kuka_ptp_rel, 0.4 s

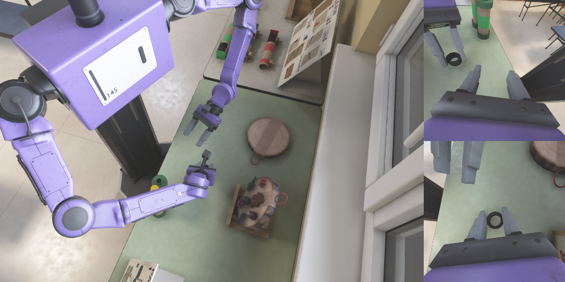R joints 53 24 85 86 84 59 -92, 343 60 45, -36 56 -74, 84 55 0, 35. L joints 37 73 82 123 117 21 -104, 237 108 77, -2 -82 -57, -100 3 1, 58. Torso joints 805. Base. Camera 681 -236 1041, -35 34 -87, 73 68 -2

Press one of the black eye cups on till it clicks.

R: PTP_REL {A1 4.19, A2 15.79, A3 1.88, A4 16.69, A5 0.04, A6 0.57, A7 6.67}
R: GRIP(24.8)
L: PTP_REL {A1 -0.06, A2 0.03, A3 0.06, A4 -0.02, A5 0.12, A6 0.05, A7 -0.16}
